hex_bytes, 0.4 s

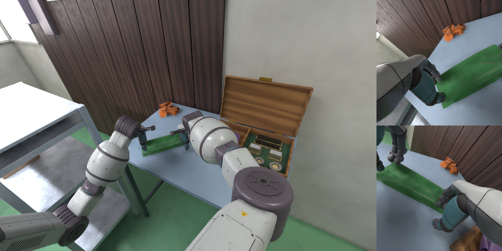R -68 678 714, -2 100 -1, -28 0 96, 43, tips 21 26 153, 30 89 154, 6 89 154. L -295 661 704, 2 100 3, 28 2 -96, 36, tips 22 -29 153, 30 -86 155, 6 -86 155. Base. Camera 1554, -5 61 79, 100 8 0

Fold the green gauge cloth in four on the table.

800800800800800800A41800800800800800800800800800800800800800800800E9680178380080087380180086B802800800800
